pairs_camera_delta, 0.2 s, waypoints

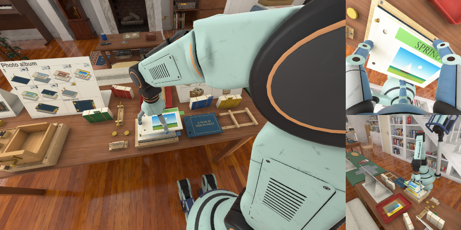R -76 24 558, 2 58 81, 99 -14 8, 138, tips 0 -77 148, 67 37 147, -68 38 147. Base. Head -10 55. Camera 1421, 0 -57 -82

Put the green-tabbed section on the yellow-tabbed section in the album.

position x=-27 y=+8 z=+5 rotation rx=+0.1 ry=-0.5 rz=+0.4 grip=-15 thumb thumb_x=+0 thumb_y=+7 thumb_z=+2 index index_x=-12 index_y=-6 index_z=+3 middle middle_x=+13 middle_y=-7 middle_z=+4
